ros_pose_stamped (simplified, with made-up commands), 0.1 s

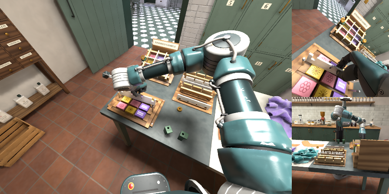R 529 1 90, 0 -1 -100, 84 -55 0, 1, tips 14 39 124, 24 55 126, 7 57 125, -9 42 57, -21 37 56. Base. Camera 130 -10 554, 62 -6 -78, -10 -99 0
pose: {position: {x: 0.5290, y: 0.0011, z: 0.0896}, orientation: {x: 0.879, y: 0.476, z: -0.004, w: 0.002}}
gripper: {position: 0.0015}
thumb: {thumb_x: 0.0144, thumb_y: 0.0395, thumb_z: 0.1239}
index: {index_x: 0.0236, index_y: 0.0549, index_z: 0.1257}
middle: {middle_x: 0.0068, middle_y: 0.0570, middle_z: 0.1253}
ring: {ring_x: -0.0095, ring_y: 0.0417, ring_z: 0.0569}
little: {little_x: -0.0206, little_y: 0.0372, little_z: 0.0559}
base: {forward: 0.0000, left: 0.0000, turn_left: 0.000}

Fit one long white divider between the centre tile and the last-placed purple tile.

pose: {position: {x: 0.5286, y: 0.0019, z: 0.0902}, orientation: {x: 0.886, y: 0.464, z: 0.002, w: 0.015}}
gripper: {position: 0.0005}
thumb: {thumb_x: 0.0168, thumb_y: 0.0514, thumb_z: 0.1187}
index: {index_x: 0.0224, index_y: 0.0476, index_z: 0.1225}
middle: {middle_x: 0.0060, middle_y: 0.0525, middle_z: 0.1236}
ring: {ring_x: -0.0096, ring_y: 0.0418, ring_z: 0.0565}
little: {little_x: -0.0205, little_y: 0.0374, little_z: 0.0559}
